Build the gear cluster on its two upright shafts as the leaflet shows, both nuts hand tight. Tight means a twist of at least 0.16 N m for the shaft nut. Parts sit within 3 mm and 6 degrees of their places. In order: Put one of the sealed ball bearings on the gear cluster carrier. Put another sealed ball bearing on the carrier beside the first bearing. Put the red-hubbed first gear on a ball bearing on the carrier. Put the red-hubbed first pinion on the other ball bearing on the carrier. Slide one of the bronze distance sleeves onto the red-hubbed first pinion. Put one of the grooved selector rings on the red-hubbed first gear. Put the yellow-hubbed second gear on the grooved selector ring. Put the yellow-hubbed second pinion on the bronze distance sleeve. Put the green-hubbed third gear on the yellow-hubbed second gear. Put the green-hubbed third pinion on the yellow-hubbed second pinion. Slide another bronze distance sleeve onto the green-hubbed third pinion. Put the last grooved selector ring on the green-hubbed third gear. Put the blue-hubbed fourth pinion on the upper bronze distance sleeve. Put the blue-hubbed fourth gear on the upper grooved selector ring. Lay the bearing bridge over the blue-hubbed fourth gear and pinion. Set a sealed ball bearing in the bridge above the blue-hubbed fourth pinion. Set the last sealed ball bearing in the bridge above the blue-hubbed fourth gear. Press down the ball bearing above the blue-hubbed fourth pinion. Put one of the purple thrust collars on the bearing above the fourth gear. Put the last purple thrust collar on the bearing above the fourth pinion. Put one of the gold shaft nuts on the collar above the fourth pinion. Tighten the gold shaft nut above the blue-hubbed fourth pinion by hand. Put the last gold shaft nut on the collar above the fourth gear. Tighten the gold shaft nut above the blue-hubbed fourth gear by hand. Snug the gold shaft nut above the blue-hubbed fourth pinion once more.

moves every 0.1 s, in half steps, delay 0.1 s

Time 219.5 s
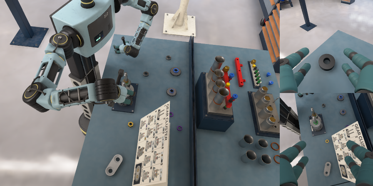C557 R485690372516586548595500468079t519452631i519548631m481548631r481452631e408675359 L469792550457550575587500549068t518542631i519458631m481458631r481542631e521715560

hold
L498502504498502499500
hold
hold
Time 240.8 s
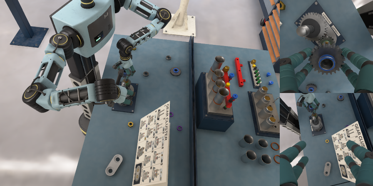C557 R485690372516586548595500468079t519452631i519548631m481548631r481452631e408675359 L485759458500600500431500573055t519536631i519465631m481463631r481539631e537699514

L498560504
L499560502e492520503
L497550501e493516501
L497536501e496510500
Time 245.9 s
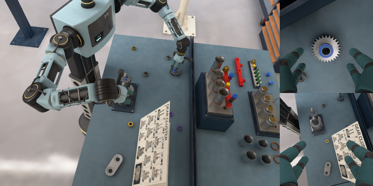C557 R485690372516586548595500468079t519452631i519548631m481548631r481452631e408675359 L577796505500600499446499416091t518553631i519447631m481447631r481553631e533701555

L498498499
hold
hold
L498510504501500498500
L498522504
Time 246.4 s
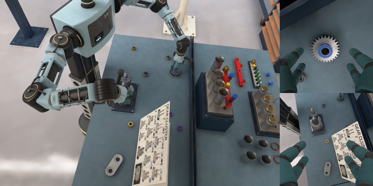C557 R485690372516586548595500468079t519452631i519548631m481548631r481452631e408675359 L577796505500600499446499416091t518553631i519447631m481447631r481553631e533701554

L498542504
L498556504
L498560504
L498552504t500494501i500505500m500504500r500496500
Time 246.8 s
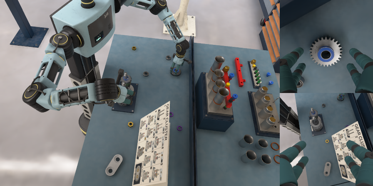C557 R485690372516586548595500468079t519452631i519548631m481548631r481452631e408675359 L577802505500600500446500416091t518553631i519447631m481447631r481553631e533704551

L498536504
L498522504t500495500m500504500r500496500
Lt500496500i500505500m500504500r500496500
Lt500496500i500505500m500504500r500496500
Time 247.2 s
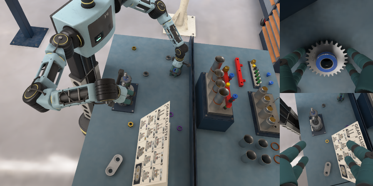C557 R485690372516586548595500468079t519452631i519548631m481548631r481452631e408675359 L577810506500600500446500416081t518548631i519451631m481450631r481550631e532709547

Lt500501500i500505500m500505500r500496500
Lt500501500i500505500m500505500r500495500
Li500499500m500505500
Li500499500m500505500r500499500
Lm500505500
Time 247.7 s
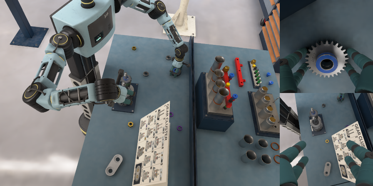C557 R485690372516586548595500468079t519452631i519548631m481548631r481452631e408675359 L577810506500600500446500416078t518548631i519454631m481455631r481547631e532709547

Lt500497500i500505500r500495500
Lt500490500i500516500m500515500r500484500
L497498501t500483500i500527498m500526498r500473498
L497490501t500481499i500529496m500530496r500470497e507490499
L495476498500502500500i500529496m500528496r500472497
L484448491500510500500m500527496
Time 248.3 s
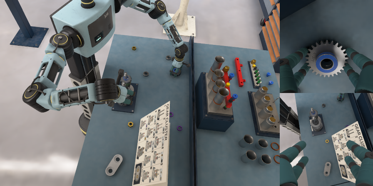C557 R485690372516586548595500468079t519452631i519548631m481548631r481452631e408675359 L577810505500600500446500416073t519545631i519456631m481458631r481543631e532708547

L468420479500520500500
L444400462500532500500
L426386450500540500500
L413388440500544500500
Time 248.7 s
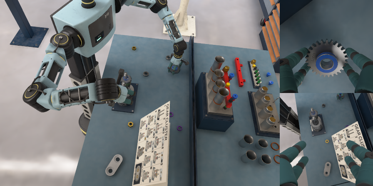C557 R485690372516586548595500468079t519452631i519548631m481548631r481452631e408675359 L570797501501600500435500424073t519545631i519456631m481458631r481543631e533702554

L406396435501544503500
L401406428501542503500e511476494
L397412426501542503500e515482480
L392418424499540502500e517488471
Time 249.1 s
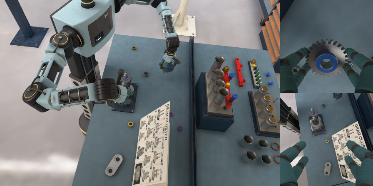C557 R485690372516586548595501468079t519452631i519548631m481548631r481452631e408675359 L554779489501600500418501443073t519545631i519456631m481458631r481543631e533696558

L390422423499540502500e519496458
L386428421499540502500e521500442
L385432419499540502500e523502427
L383438418500540500500e523506414
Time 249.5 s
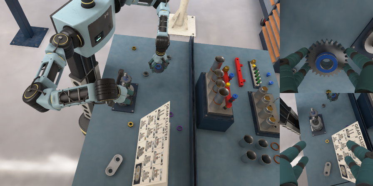C557 R485690372516586548595500468079t519452631i519548631m481548631r481452631e408675359 L535766476501600500406501465073t519545631i519456631m481458631r481543631e537694552

L382444420502542501500e519506397
L381450417500542500500e513508387
L379454418499544502500e504506377
L379462418499544502500e494508370
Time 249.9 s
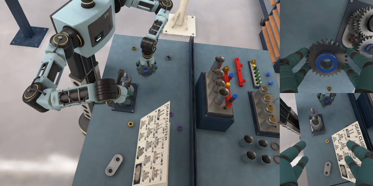C557 R485690372516586548595500468079t519452631i519548631m481548631r481452631e408675359 L515757461501600501401501490073t519545631i519456631m481458631r481543631e540695535

L379470418499546502500e482506367
L382482420499548502500e469508368
L389490425499550502500e461506380
L411498443499542502500e462504407
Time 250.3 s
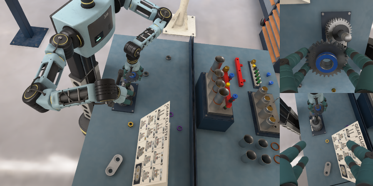C557 R485690371516586548595500468079t519452631i519548631m481548631r481452631e408675359 L493753446501600501402501519073t519545631i519456631m481458631r481543631e537697511

L438500462497530501500
L469500482497516501500
hold
L497496503
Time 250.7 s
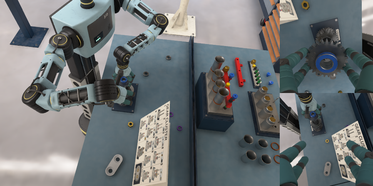C557 R485690371516586548595500468079t519452631i519548631m481548631r481452631e408675359 L483754439501600501407501536073t519545631i519456631m481458631r481543631e531697498

hold
hold
hold
hold
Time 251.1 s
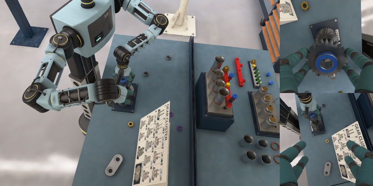C557 R485690372516586548595500468079t519452631i519548631m481548631r481452631e408675359 L483754439500600500407500536073t519545631i519456631m481458631r481543631e531698498

L500496504
L499496506
L499496506
hold
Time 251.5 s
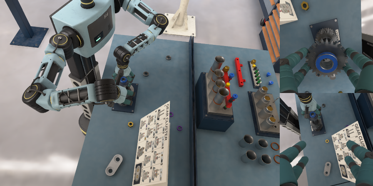C557 R485690371516586548595500468079t519452631i519548631m481548631r481452631e408675359 L483754439500600500407500536073t519545631i519456631m481458631r481543631e531698498

hold
hold
L498502504
L498510504
L498524504
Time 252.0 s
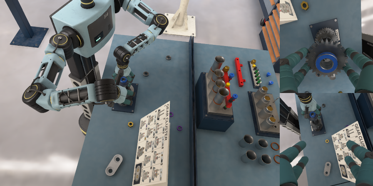C557 R485690371516586548595500468079t519452631i519548631m481548631r481452631e408675359 L483754439500600500407500536073t519545631i519456631m481458631r481543631e531698498

L499534502
L498544504i501529496m501527496r501473496
L498552504i501529496m501527496r501473496
L498558504i501529496m501527496r501473496
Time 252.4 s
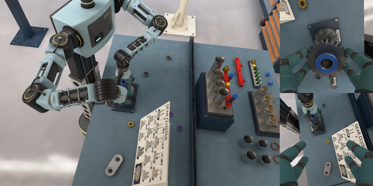C557 R485690371516586548595500468079t519452631i519548631m481548631r481452631e408675359 L483761439500600501407500536073t519545631i519456631m481458631r481543631e530700498

L499562502i501529496m501527496r501474497
L499548502i501529496m501527496r501474497
L497534501i501529496m501527496r501474497
L497522501i501529496m501527496r501474497
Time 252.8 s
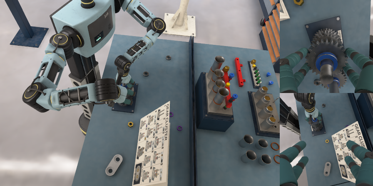C557 R485690372516586548595500468079t519452631i519548631m481548631r481452631e408675359 L483772439500600501407500536073t519545631i519456631m481458631r481543631e529705499

L497516501t499487500i501522498m501520498r501480498
Lt500496500i500508500m500507500r500493500
Lt500501500i500499500m500499500r500501500
Lt500503500i500497500m500497500r500503500
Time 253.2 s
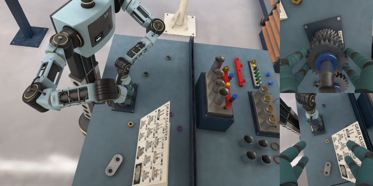C557 R485690372516586548595500468079t519452631i519548631m481548631r481452631e408675359 L483775439500600500407500536074t519546631i519455631m481457631r481544631e528707499

Lt500505500i500495500m500496500r500505500
Lt500510500i500490500m500488500r500511500
Lt500507500i500492500m500488500r500511500
Lt500503500i500495500r500507500
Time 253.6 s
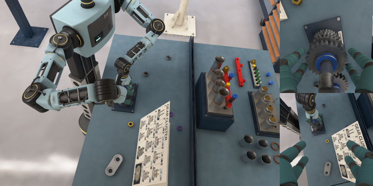C557 R485690371516586548595500468079t519452631i519548631m481548631r481452631e408675359 L483775439500600500407500536089t519554631i519448631m481449632r481552631e528707499

Lm500498500r500501500
hold
Lm500502500
hold
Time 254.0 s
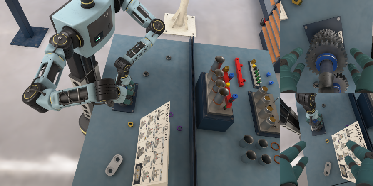C557 R485690372516586548595500468079t519452631i519548631m481548631r481452631e408675359 L483775439500600500407500536093t519555631i519445631m481444631r481555631e528707499

hold
R505512498498500499500 L499488502499500502500e505490498
R515528491496502500500t500505500i500495500m500496500r500504500 L500474504
R533558480490504502500 L501448503
R546584466488506503500t500505500i500495500m500495500r500504500 L505426504497500501500
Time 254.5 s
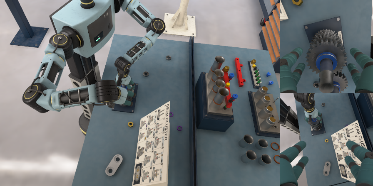C557 R486692371516587547595500468078t519453631i519547631m481547631r481453631e409676359 L483773439500600500407500536093t519555631i519445631m481445631r481555631e529705499

R550608456485506504500t500501500i500498500m500499500r500501500 L521406507489496504500
R548622451482508505500t500506500i500491500m500491500r500509500 L542396510482492507500t500495500i500504500m500504500r500496500
R540628450482508505500t500501500i500499500m500498500r500502500 L575396518469486510500
R532632448482508505500t500506500i500492500m500492500r500508500 L603404524459482513500t500495500i500504500m500504500e551460641
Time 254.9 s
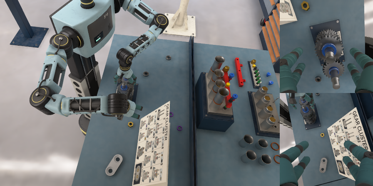C557 R494709363515590540593500464067t519458631i519541631m481543631r481457631e414680358 L486758439498600494406500534092t519553631i519446631m481446631r481554631e533700504

R519634447482508505500t500498500i500503500m500502500r500498500 L628420528452480514500i500504500m500504500r500496500
R510636448481508505500t500498500i500503500m500502500 L642436530451480511500t500498500
R499636447481508505500e515526505 L650454531452480509500t500492501i500513501m500512501r500488501
R491636446480508506500 L655468531451480507500t500497500i500504500m500504500r500496500
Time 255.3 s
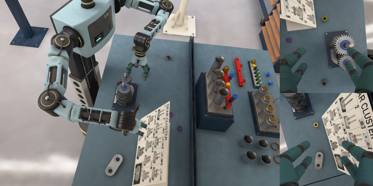C557 R499733353513594531592501460064t519459631i519540631m481540631r481460631e418686359 L506743443492594468403499523082t519549631i519451631m481451631r481550631e541694531

R480636445482508507500 L657482530449478506500t500501499i500499499m500499499r500501499
R472636448482508507500 L660490529450478504500t500504499i500495499r500504499
R463632451482508507500 L657496530446478503500
R453630453480508506500 L648500531447478501500
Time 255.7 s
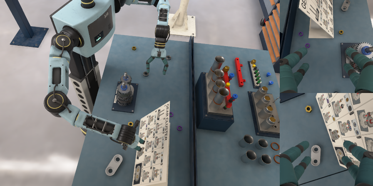C557 R496758343509597521590501456067t519458631i519542631m481541631r481458631e421692360 L534738446493580441401499511077t519547631i519453631m481454631r481547631e536692556

R439626455480508506500 L621502527454480499500
R427622461479508508500 L587504521466484498500
R416612467481508509500 L547502512479490497500
R411596474481508509500 L519502506490494498500
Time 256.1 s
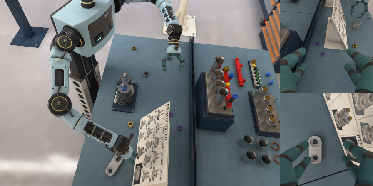C557 R487780335505599510588500452067t519458631i519542631m481541631r481458631e420698362 L556738450499561421400499500080t519548631i519452631m481452631r481548631e530693565

R424572484484506506500 L504500502
R445546491489504504500
R469522497
hold
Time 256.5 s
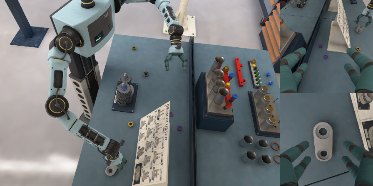C557 R474795331501600501586500449067t519458631i519542631m481541631r481458631e415701363 L559738450502557418400500498080t519548631i519452631m481452631r481548631e530694566

R495502502
hold
hold
R497508501499500502500
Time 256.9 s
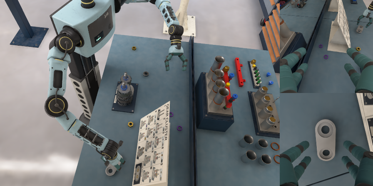C557 R472796331500600500586500448067t519458631i519542631m481541631r481458631e415702364 L559738450502557418400500498080t519548631i519452631m481452631r481548631e530694566

R497520501
R497540503e527518508
R497556503
R497558501500498500500
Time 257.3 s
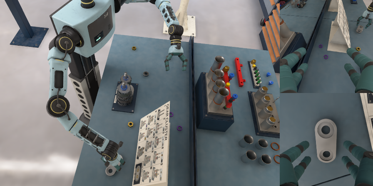C557 R472800331500600500586501448067t519458631i519542631m481541631r481458631e417703364 L559738450502557418400500498080t519548631i519452631m481452631r481548631e530694566

R497550503t500505500i500495500m500495500r500504500
R497534501
R498520504t500505500i500495500r500504500
R499510502t500505500i500495500m500495500r500505500
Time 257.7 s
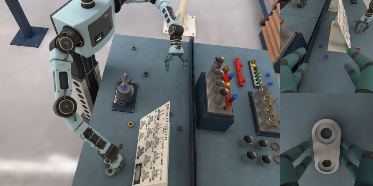C557 R472809331499600501586501449061t519462631i519539631m481538631r481460631e422708367 L559738450502557418400500498080t519548631i519452631m481452631r481548631e530694566

Rt500505500i500495500m500495500r500505500
R498502504t500505500i500495500m500495500r500505500
Rt500499500i500495500m500495500
Rt500499500i500499500m500499500r500505500
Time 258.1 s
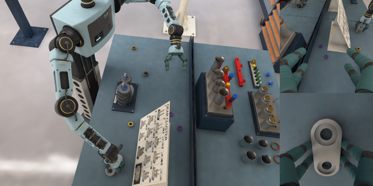C557 R472810331500600500586500449053t519466631i519535631m481536631r481464631e423709368 L559738450502557418400500498080t519548631i519452631m481452631r481548631e530694566

Rr500505500
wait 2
Rr500505500
hold
Rr500501500
Rt500507499i500490499m500490499r500510498
Rt500514497i500479496m500479496r500521495
Rt500518495i500471492m500471492r500528492
Rt500517496
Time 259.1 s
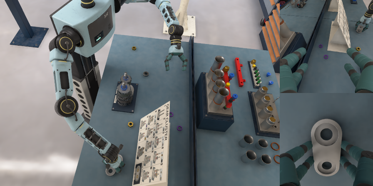C557 R472810330500600500586500449050t519468631i519534631m481534631r481468631e423709368 L559738450502557418400500498080t519548631i519452631m481452631r481548631e530694566

R497500503
R497490503t500515497r500525493
R501478507
R514452517499498502500
R532428532499494502500
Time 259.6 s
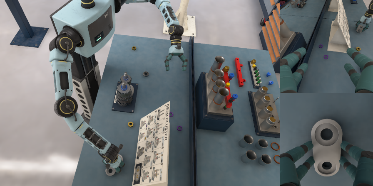C557 R472809331500600500586500449049t519469630i519534631m481534631r481469631e422708367 L559738450502557418400500498080t519548631i519452631m481452631r481548631e530694566

R551412553500490500500
R564404572500488500500
R568404589502488501500
R566406599502488501500e511472490
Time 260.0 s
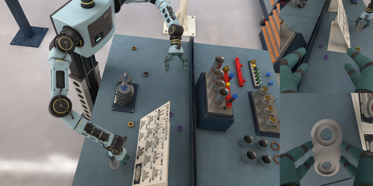C557 R480796338499600499589500453049t519469630i519534631m481534631r481469631e418702364 L559738450502557418400500498080t519548631i519452631m481452631r481548631e530694566

R559412609502488501500e517476492
R551416617502488501500e518480495
R542422623502488501500e519488497
R535424629502488501500e524492500
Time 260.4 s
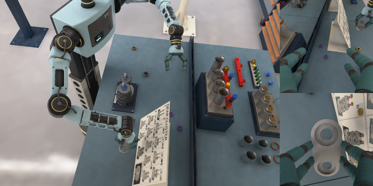C557 R491780356499600499592501460049t519469630i519534631m481534631r481469631e420697362 L559738450502557418400500498080t519548631i519452631m481452631r481548631e530694566

R529428633502488501500e530498502
R523432637502488501500e540498504
R515438640502488501500
R507444643502488501500
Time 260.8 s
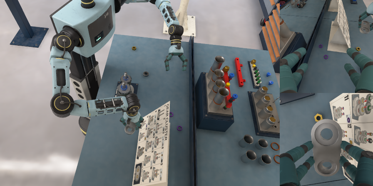C557 R497767379499600499594501467049t519469630i519534631m481534631r481469631e424696362 L559738450502557418400500498080t519548631i519452631m481452631r481548631e530694566

R500448644502488501500
R494452646502488501500
R485458647502486501500
R477464647502486501500
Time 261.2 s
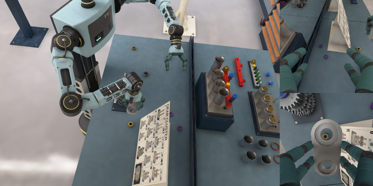C557 R498758404499600499596501474049t519469630i519534631m481534631r481469631e433698364 L559738450502557418400500498080t519548631i519452631m481452631r481548631e530694566

R467472645502486501500e571518538
R457480641501486498500e570520544
R447490634501486498500e564524548
R441498623502486501500
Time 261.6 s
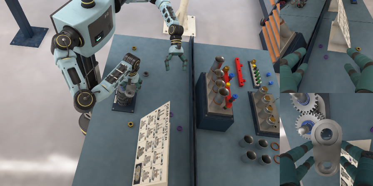C557 R493753430499600499598501482049t519469630i519534631m481534631r481469631e445701371 L559738450502557418400500498080t519548631i519452631m481452631r481548631e530694566

R448502593502490501500
R461504564502492501500
R477502533
hold
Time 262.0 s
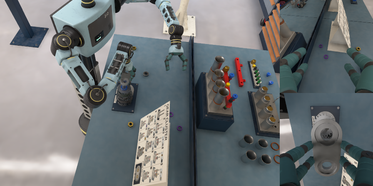C557 R485753448500600499599500489049t519469630i519534631m481534631r481469631e454706379 L559738451502557418400500498080t519548631i519452631m481452631r481548631e530694566

hold
hold
hold
hold
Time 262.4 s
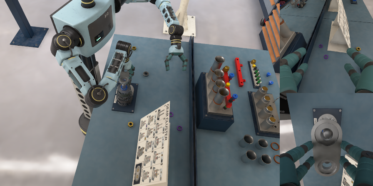C557 R484754450499600500599501490049t519469630i519534631m481534631r481469631e455707380 L559738450502557418400500498080t519548631i519452631m481452631r481548631e530694566

hold
R497504497500502500500
R498512495
R496524494501504498500
R496534494
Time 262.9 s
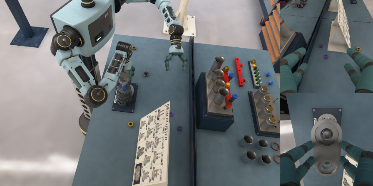C557 R484755449499600500599501489049t519469630i519534631m481534631r481469631e454707380 L559738451502557418400500498080t519548631i519452631m481452631r481548631e530694566

R495542496
R496546498
R498546499
R497544501
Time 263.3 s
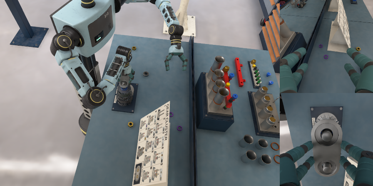C557 R484763449500600500599500488049t519469630i519534631m481534631r481469631e452709380 L559738450502557418400500498080t519548631i519452631m481452631r481548631e530694566

R497532501
R496520500t500512498i500479495m500479495r500519496
Rt500504499i500493499m500493499r500506499
Rt500499500i500501500m500501500r500499500
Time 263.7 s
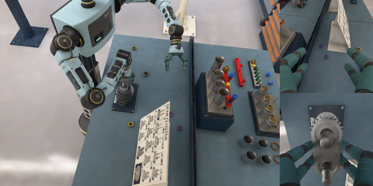C557 R484768449500600500599500488049t519468630i519534631m481534631r481468631e450712380 L559738450502557418400500498080t519548631i519452631m481452631r481548631e530694566

Rt500497500i500503500m500503500r500497500
Rt500495500i500505500m500505500r500495500
Rt500490500i500509500m500509500r500490500
Rt500492500i500507500m500507500r500492500
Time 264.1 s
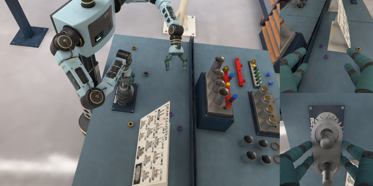C557 R484768449500600500599500488058t519464630i519538631m481538631r481464631e450712380 L559738451502557418400500498080t519548631i519452631m481452631r481548631e530694566

Ri500504500m500503500
hold
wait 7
R496488498 L490512507506498501500
R497472497502502501500 L482526516515494500500t500493500i500506500m500507500r500494500
